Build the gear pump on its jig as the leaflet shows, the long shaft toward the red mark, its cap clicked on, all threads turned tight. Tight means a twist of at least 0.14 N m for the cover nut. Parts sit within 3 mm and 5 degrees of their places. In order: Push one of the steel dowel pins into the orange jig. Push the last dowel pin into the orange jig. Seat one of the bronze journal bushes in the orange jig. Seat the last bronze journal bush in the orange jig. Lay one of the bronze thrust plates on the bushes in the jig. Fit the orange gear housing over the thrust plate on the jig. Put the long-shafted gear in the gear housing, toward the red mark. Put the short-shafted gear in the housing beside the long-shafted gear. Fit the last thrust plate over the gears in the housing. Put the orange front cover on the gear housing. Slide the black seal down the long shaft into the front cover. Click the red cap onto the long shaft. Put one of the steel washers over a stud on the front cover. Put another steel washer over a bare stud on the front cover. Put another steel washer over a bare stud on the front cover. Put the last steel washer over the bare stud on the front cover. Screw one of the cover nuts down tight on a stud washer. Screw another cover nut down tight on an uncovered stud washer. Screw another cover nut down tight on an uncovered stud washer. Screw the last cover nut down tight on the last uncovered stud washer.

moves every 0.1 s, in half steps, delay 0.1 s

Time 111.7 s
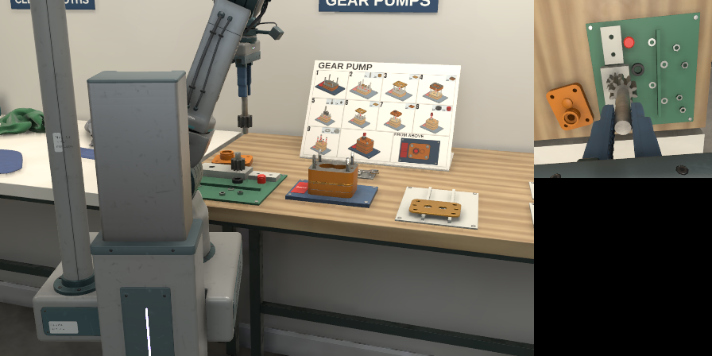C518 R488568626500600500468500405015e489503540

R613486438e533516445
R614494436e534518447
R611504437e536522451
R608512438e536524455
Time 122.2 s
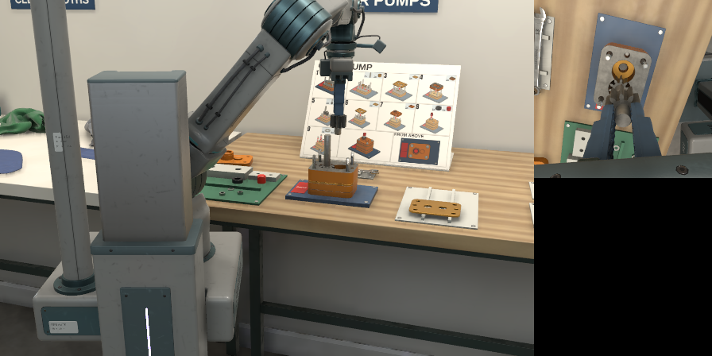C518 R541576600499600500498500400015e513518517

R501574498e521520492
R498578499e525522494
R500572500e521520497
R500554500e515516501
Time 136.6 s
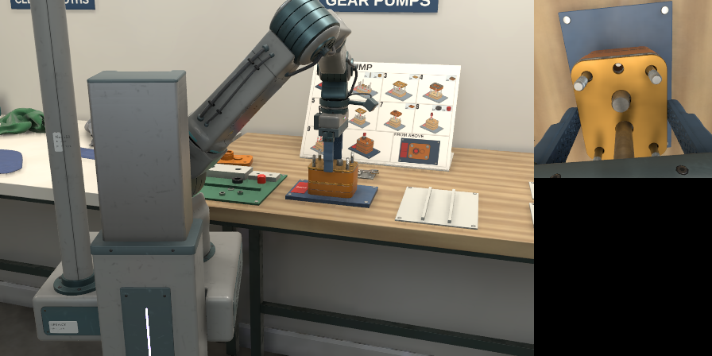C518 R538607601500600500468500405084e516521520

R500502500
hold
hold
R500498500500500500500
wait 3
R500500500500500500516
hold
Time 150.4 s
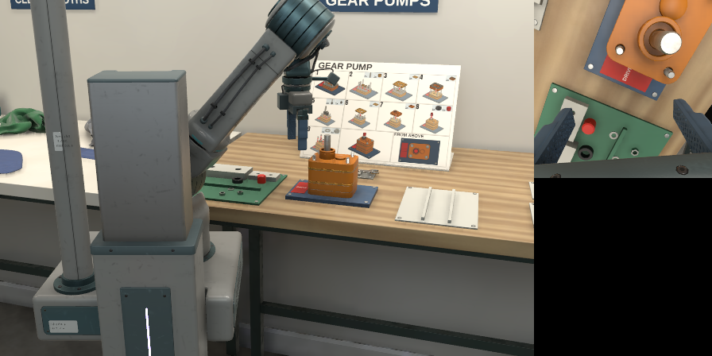C518 R514596609501600500525500403096e514518522

R403538538499430502500e532524555
R403544536500432500500e529526565
R406550536500434500500
R414552533502440501500
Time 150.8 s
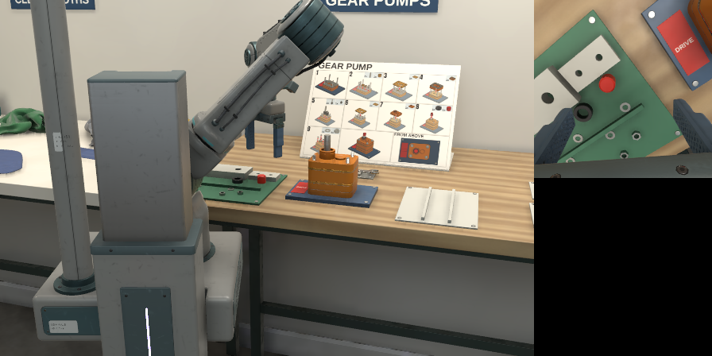C518 R494603616501600500568499427096e520522533

R428552526501448503500
R447546519499462502500e515524558
R468538512500476500500e512520541
R483526508500488500500e509514524
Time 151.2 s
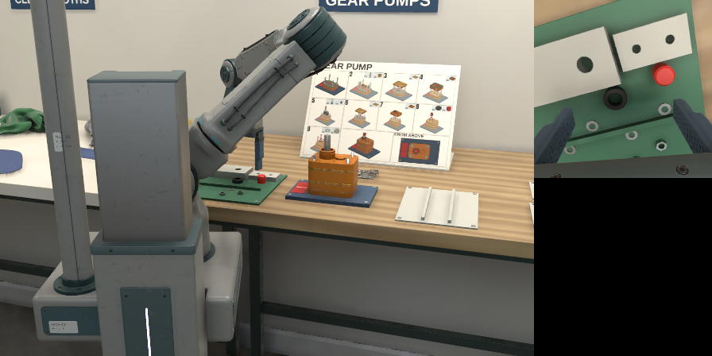C518 R481614621500600499588500453096e523527547

R493512501
hold
hold
hold
hold
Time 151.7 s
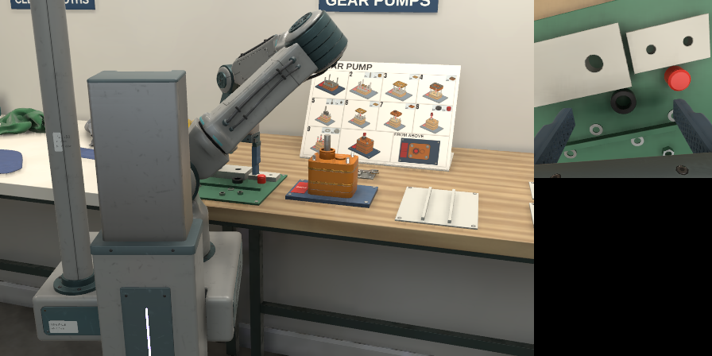C518 R480616621500600499590500456096e524529550

R502514501500500500460
R503528504500500500460
R501532503500500500460
R500526500502500501482
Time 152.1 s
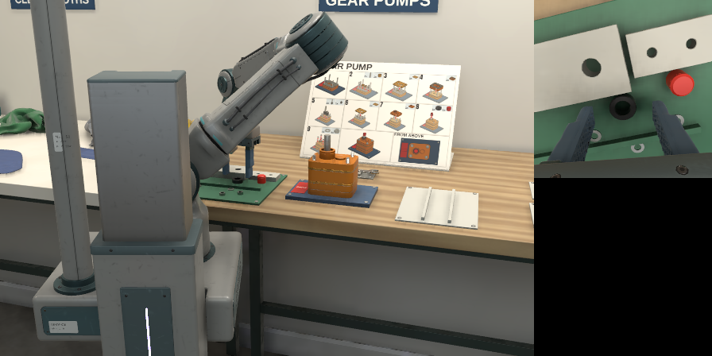C518 R480620622500600499590500456043e524530551

R499516497
hold
hold
hold
R502498501500500500462
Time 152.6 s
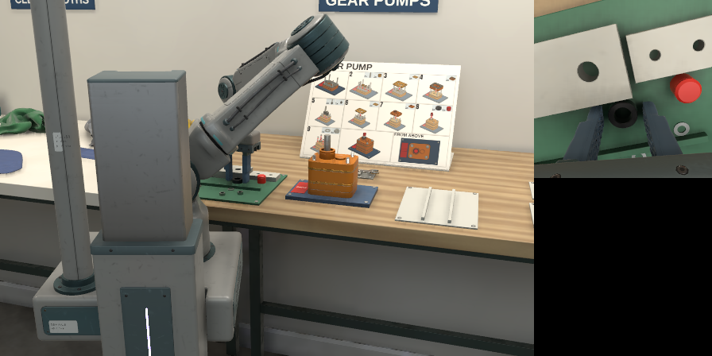C518 R480622621499600500590500456038e525531552

hold
R500500500
hold
R500490500
R502472501
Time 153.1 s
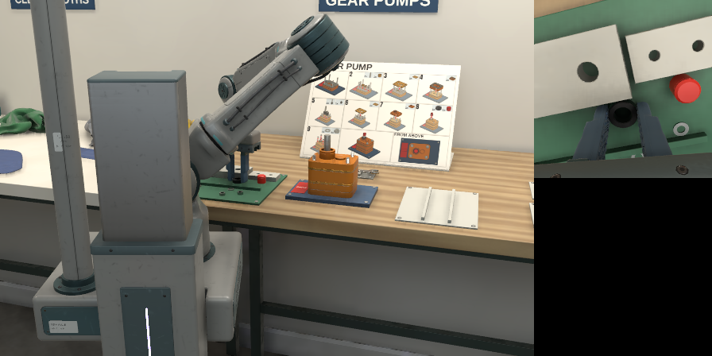C518 R480622621499600500590501456027e525531552

R505448498e493486477
R514428493e493482464
R532410488e494482446
R551400480498502499500e496486434
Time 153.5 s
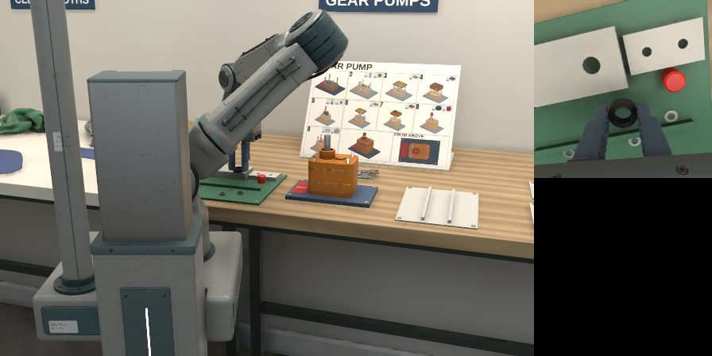C518 R481613621500600500590500456027e524528548

R574404470e500494425
R592414464500502500500e504502420
R605428459500502500500e508510422
R613442456e509516429
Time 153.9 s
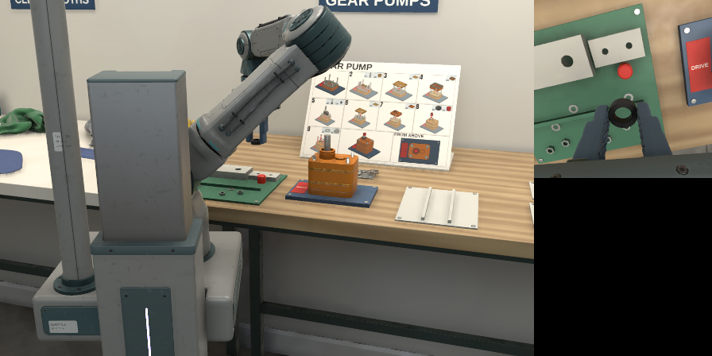C518 R495594616500600500589500455027e524527533

R616456455498502499500e509520438
R616470455e508522446
R605482459498504499500e507520457
R592494464e509522467
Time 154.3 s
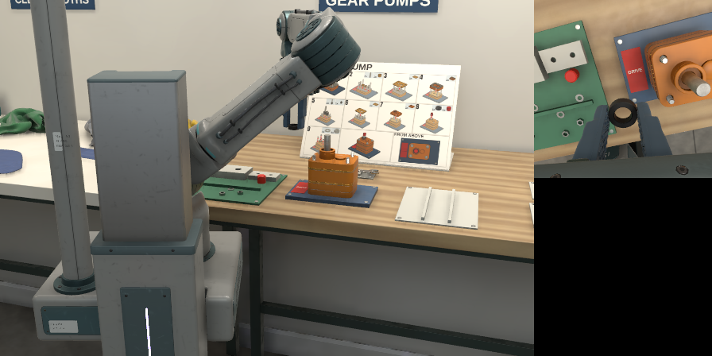C518 R518584608499600500589501454027e526531520

R570504473
R545512484
R524512491
hold
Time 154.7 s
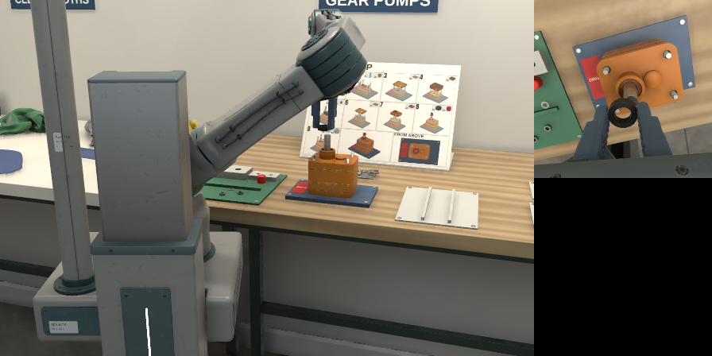C518 R533584602499600499588500452027e527534515

hold
hold
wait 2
R500502500
R502506501
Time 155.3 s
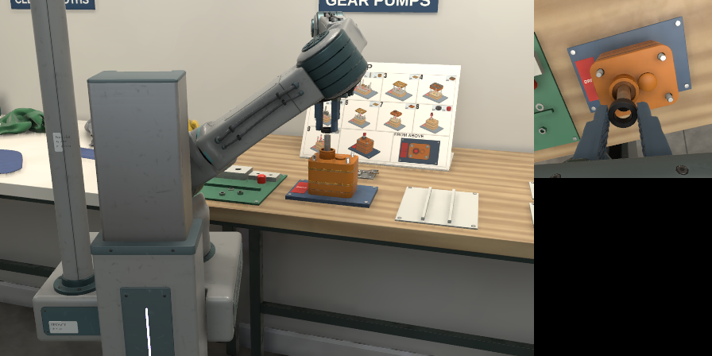C518 R534585602500600499588500452027e528535514

R502510501
R501512503
R500510500
R500510500
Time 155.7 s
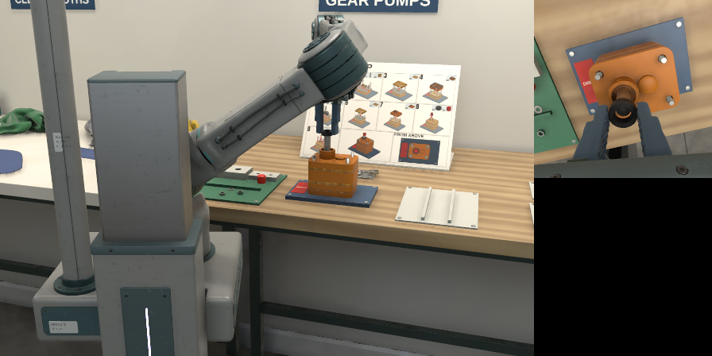C518 R534587602500600499588500452027e528535515

R500512500
R500516500
R500516500
R500518500
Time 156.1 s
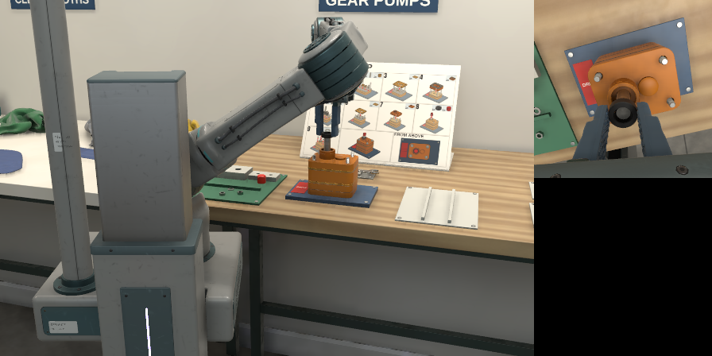C518 R534588602500600500588500452027e528535515

R500522500
R500524500
R500524500
R498524499e509514495
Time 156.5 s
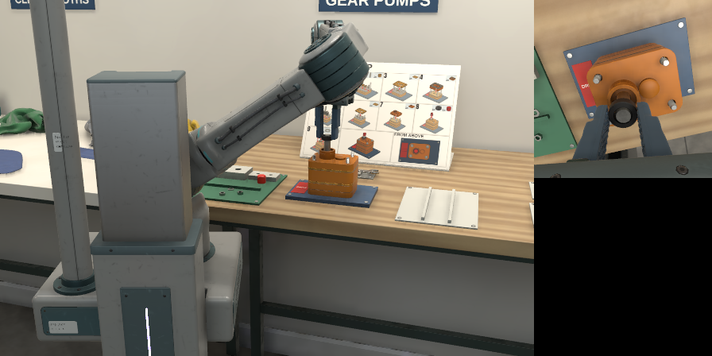C518 R534590602500600500588500452027e529536514

R498524499
R500524500
R500524500
R500524500
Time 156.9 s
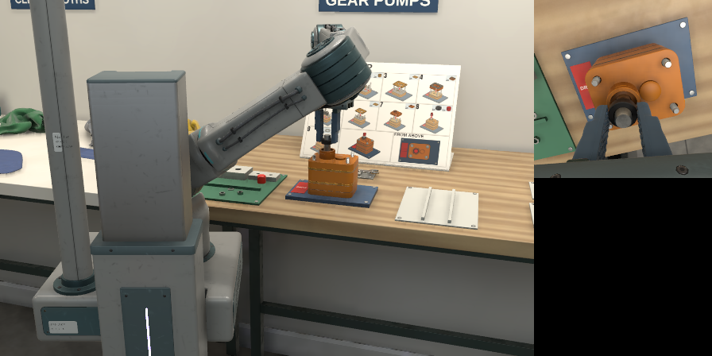C518 R534592602500600500588500452027e530537514

R500524500
R500524500
R500524500
R498524499
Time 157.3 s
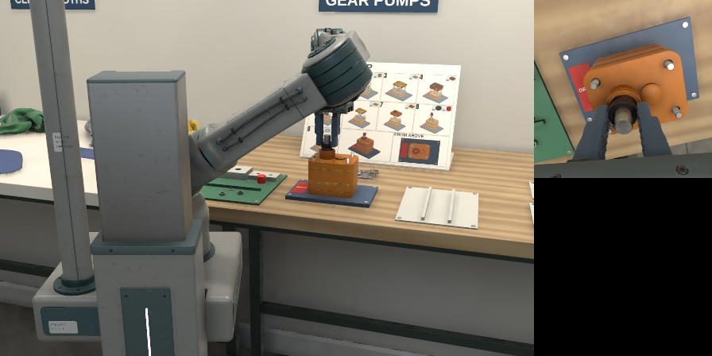C518 R534595602500600500588500452027e530538514

R498522499
hold
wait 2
R500506500
R500500500
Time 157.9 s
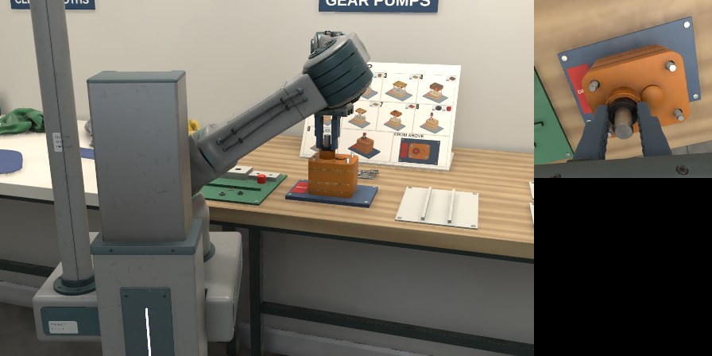C518 R534596602500600500588500452027e530538514

hold
hold
R498500499502500501510
R498500499500500500506
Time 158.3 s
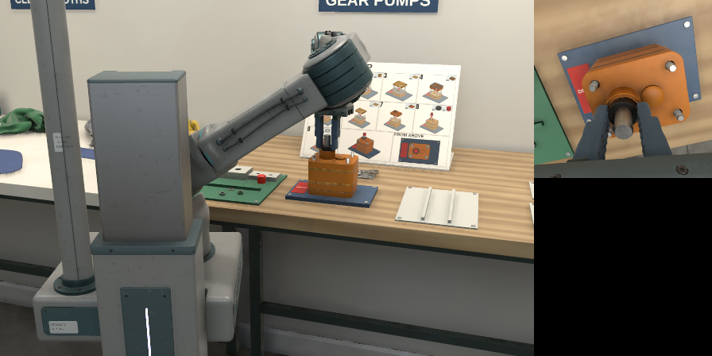C518 R534596602500600499588500452027e530538514

hold
hold
R502498501
R502492501
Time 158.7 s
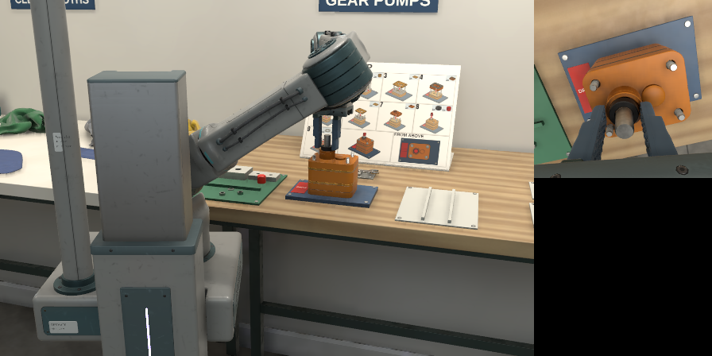C518 R534596602500600499588500452033e530538514

R500486500
R500488500
hold
hold
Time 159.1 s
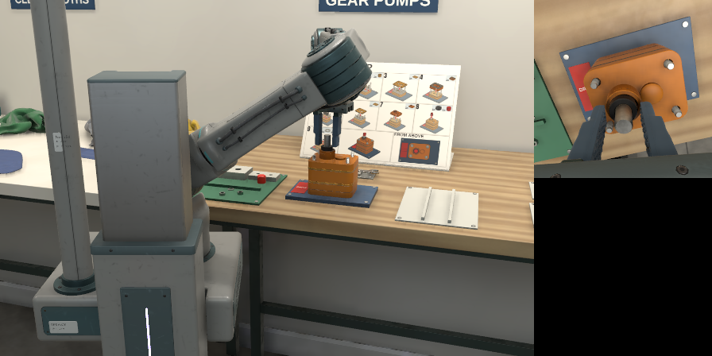C518 R534594602500600499588500452033e530537514

hold
hold
R500500500502500501486
hold
hold
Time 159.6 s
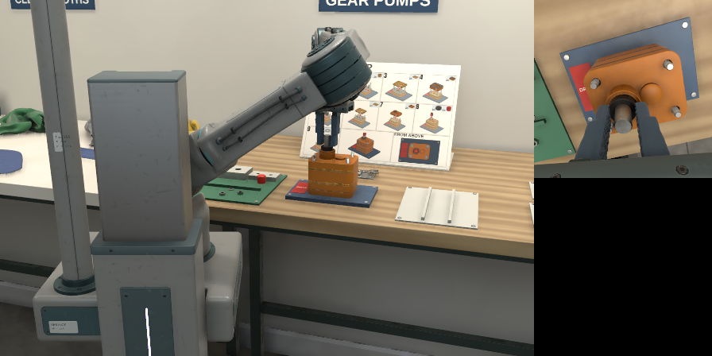C518 R535594602500600500588500452019e530538514

hold
R499504502
R500510500e506508501
R500514500e506510501
R500518500e506508501
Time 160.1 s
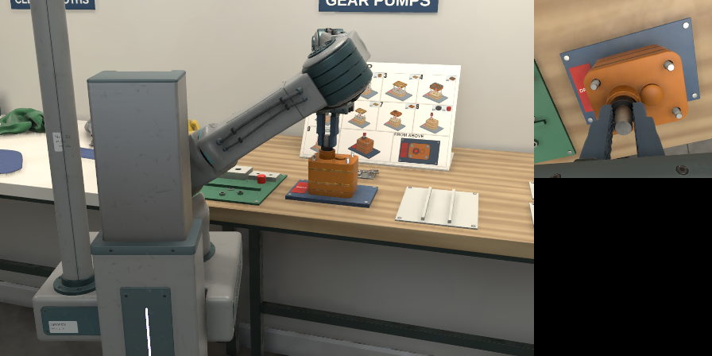C518 R535594602500600500588500452019e530538514

R500524500e506508501
R500530500e507510499
R500534500e507512499
Re506512501
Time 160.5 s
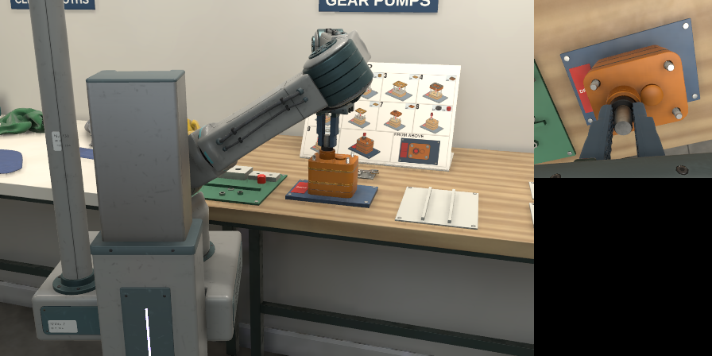C518 R535595602500600501588501452019e530538514

hold
hold
hold
R500510500
R500494500
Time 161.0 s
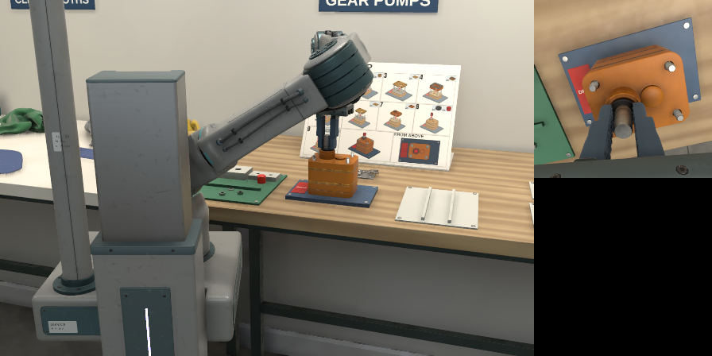C518 R535596602500600500588500452019e531539514

R500472500
R498454499e490484502
R498454499e492486503
R500468500e494490504
